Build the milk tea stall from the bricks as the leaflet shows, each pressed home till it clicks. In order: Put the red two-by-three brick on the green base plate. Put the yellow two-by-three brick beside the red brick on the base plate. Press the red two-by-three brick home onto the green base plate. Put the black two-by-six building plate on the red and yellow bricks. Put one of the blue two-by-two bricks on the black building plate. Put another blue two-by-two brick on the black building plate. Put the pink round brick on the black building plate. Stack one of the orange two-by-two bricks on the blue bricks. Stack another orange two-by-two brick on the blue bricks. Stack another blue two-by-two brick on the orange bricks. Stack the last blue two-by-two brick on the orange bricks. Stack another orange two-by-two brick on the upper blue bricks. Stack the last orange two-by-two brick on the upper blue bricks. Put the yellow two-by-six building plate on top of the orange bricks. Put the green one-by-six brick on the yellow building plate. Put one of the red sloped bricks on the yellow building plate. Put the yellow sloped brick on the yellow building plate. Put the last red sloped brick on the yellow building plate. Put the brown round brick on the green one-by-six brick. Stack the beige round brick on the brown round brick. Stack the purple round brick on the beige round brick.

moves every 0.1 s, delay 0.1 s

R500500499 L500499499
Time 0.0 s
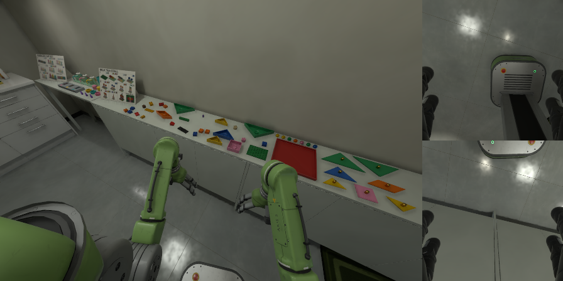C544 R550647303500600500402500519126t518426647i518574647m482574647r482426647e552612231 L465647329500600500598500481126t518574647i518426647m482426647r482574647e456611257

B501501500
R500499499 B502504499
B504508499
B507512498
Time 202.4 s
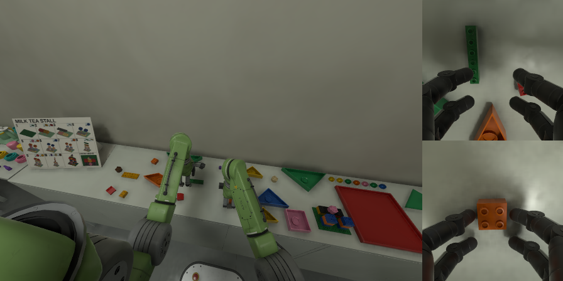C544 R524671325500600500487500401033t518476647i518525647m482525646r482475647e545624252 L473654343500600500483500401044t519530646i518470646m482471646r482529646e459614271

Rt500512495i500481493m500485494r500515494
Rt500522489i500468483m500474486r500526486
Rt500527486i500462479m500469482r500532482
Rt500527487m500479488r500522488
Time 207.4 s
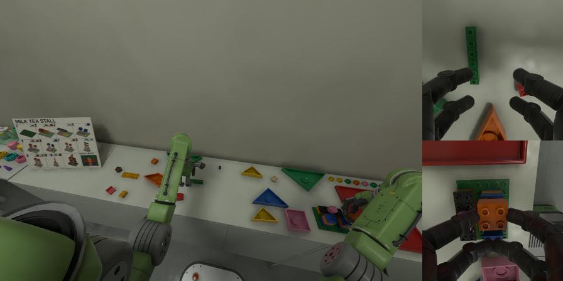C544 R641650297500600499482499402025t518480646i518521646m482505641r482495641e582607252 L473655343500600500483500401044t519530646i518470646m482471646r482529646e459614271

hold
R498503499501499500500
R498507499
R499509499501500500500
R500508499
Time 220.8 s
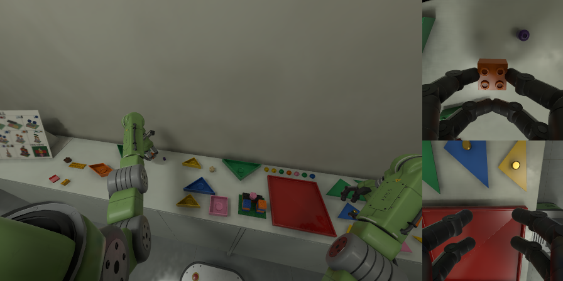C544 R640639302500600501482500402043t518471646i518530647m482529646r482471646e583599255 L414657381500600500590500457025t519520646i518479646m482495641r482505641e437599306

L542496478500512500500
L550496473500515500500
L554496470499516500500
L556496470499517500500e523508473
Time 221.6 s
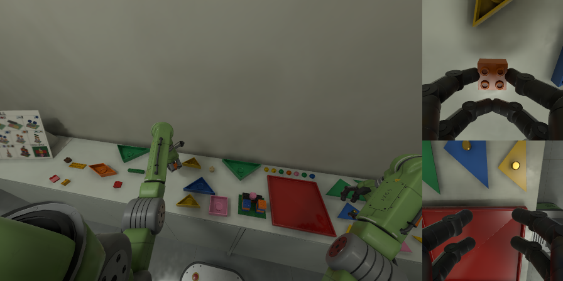C544 R640639302500600500482500402043t518471646i518530647m482529646r482471646e583599255 L454654360499600501566501425025t519520646i518479646m482495641r482505641e455607283

Re500498500 L556495470499517499500e515510482
Re500498500 L556495470499517499500e514507485
L556495470498517500500e513500486
L556495470498517500500
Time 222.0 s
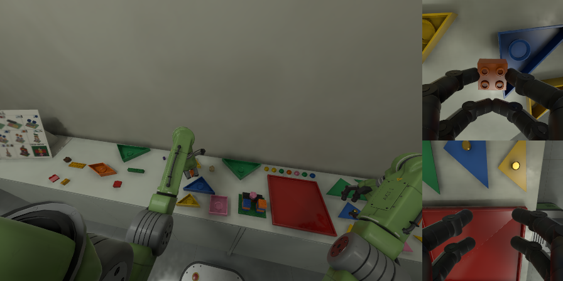C544 R640638302500600501482500402043t518471646i518530647m482529646r482471646e583597255 L478650347500600501545501411025t519520646i518479646m482495641r482505641e461609274

L556495470499518499500
L557495470499518499500
L556496469499517499500
L556496470499517499500
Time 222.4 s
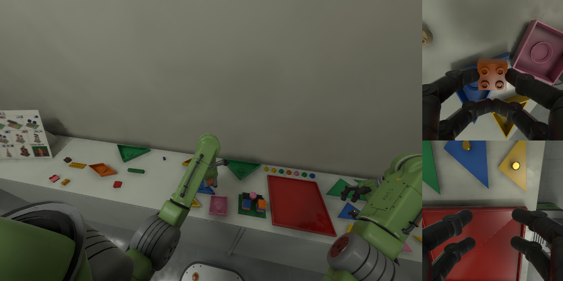C544 R640639302500600501482500402043t518471646i518530647m482529646r482471646e583598255 L502649335499600501521501402025t519520646i518479646m482495641r482505641e466607269

L555497470499517499500
L551498473500515499500
L544500476500513499500
L535500481499511499500
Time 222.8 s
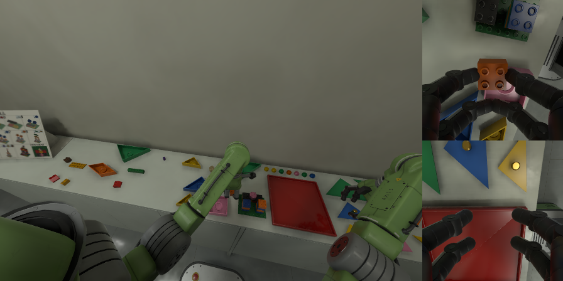C544 R640639302500600501482500402043t518471646i518530647m482529646r482471646e583598255 L525648323499600501498501400025t519520646i518479646m482495641r482505641e474605268

L526500485499508499500
L517500489500505499500
L510500493500503499500
L504500496
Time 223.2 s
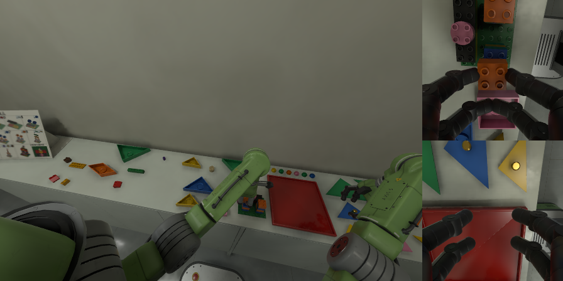C544 R640639302500600501482501402043t518471646i518530647m482529646r482471646e582598255 L537648316499600500485500401025t519520646i518479646m482495641r482505641e479604269

hold
hold
L499499500
hold
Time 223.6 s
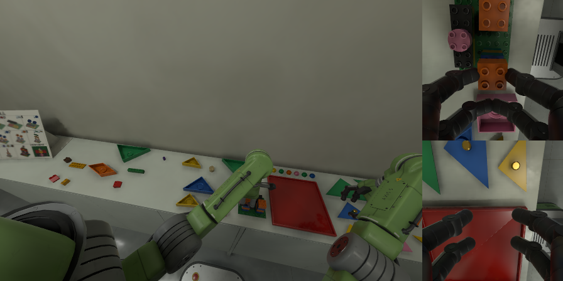C544 R640639302500600501482501402043t518471646i518530647m482529646r482471646e582598255 L538648315500600500484500401025t519520646i518479646m482495641r482505641e480604269

L499500499
L498504500500501500500
L497507500500503499500
L498508500
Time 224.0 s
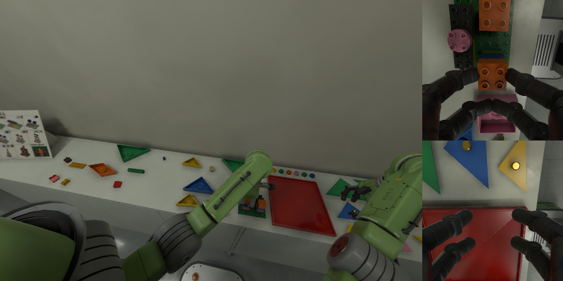C544 R640639302500600501482501402043t518471646i518530647m482529646r482471646e582598255 L538650316500600500483500401025t519520646i518479646m482495641r482505641e480605269

L498508500501501500500
L499506500
L499503499
L499500500
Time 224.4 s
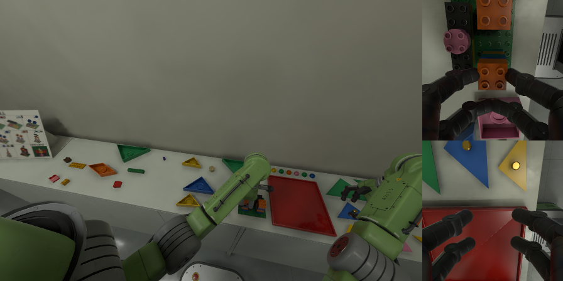C544 R640639302500600501482501402043t518471646i518530647m482529646r482471646e583598255 L538653316500600500481500402025t519520646i518479646m482495641r482505641e479607268

L499500500
L498500500
L497501499
L498501497
L499501497
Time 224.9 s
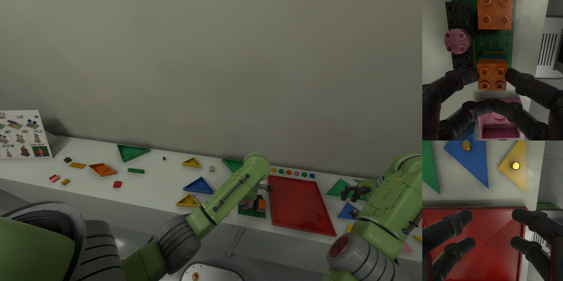C544 R640639302500600501482501402043t518471646i518530647m482529646r482471646e582598255 L538653316500600500481500402025t519520646i518479646m482495641r482505641e479607268

L501501498
hold
L500501500
L498502500
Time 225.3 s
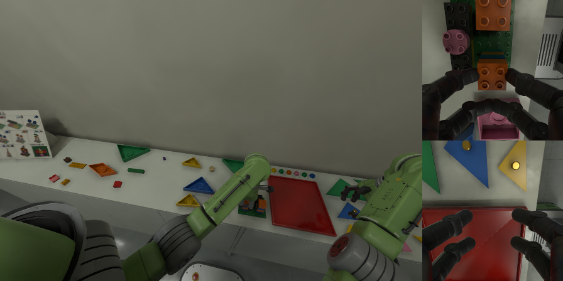C544 R640639302500600501482501402043t518471646i518530647m482529646r482471646e583598255 L538653316500600500481500402025t519520646i518479646m482495641r482505641e479607268

L498503500
L498505499
L498507499
L498509500
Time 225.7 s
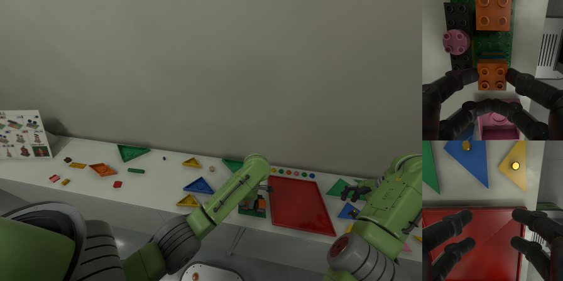C544 R640639302500600501482501402043t518471646i518530647m482529646r482471646e583598255 L538653316501600501481501402025t519520646i518479646m482495641r482505641e479607269

L498509500
L498510499
hold
Le504517503
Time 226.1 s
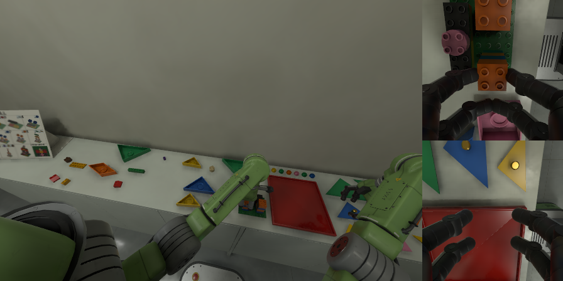C544 R640639303500600501482501402043t518471646i518530647m482529646r482471646e583598256 L539654316501600501481501402025t519519646i518479646m482495641r482505641e479608269

Le504517503
hold
Rt500502500i500497500m500498500r500502500 Lt500478491i500531486m500516491r500484491
Rt500504500i500494499m500494499r500506499 L498504499t500492498i500511497m500506498r500494498
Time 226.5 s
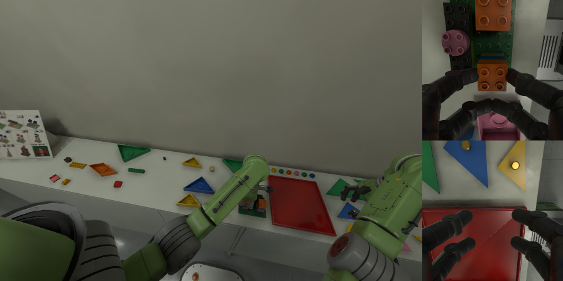C544 R640639303500600501482501402043t518471646i518530647m482529646r482471646e583598256 L539654316502600501481501402025t519519646i518479646m482495641r482505641e479609269

Rt500501500i500498500m500498500r500502500 L498500499t500501500i500500501m500499500r500501500
Rt500504499i500493498m500494499r500506499 L498500500t500502500i500499500m500499500r500501500
Rt500499500i500501500m500501500r500499500 Lt500502500i500499500m500499500r500501500
L498500499t500501500i500498500m500498500r500502500
